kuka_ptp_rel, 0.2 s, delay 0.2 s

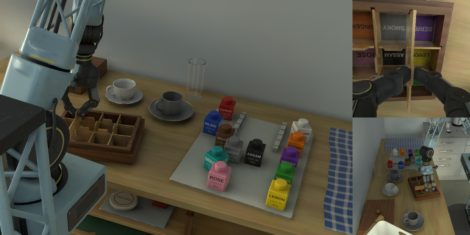R joints 11 29 36 129 -22 28 -67, 511 192 108, -3 11 -99, -29 95 11, 0, tips 0 -11 175, 30 95 176, 0 10 177, -30 108 170. Torso joints 582. Base. Camera -494 -529 849, 79 31 -53, 40 -91 7

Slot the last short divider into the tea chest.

PTP_REL {A1 -0.88, A2 0.80, A3 -1.06, A4 0.23, A5 -0.84, A6 -1.15, A7 0.66}
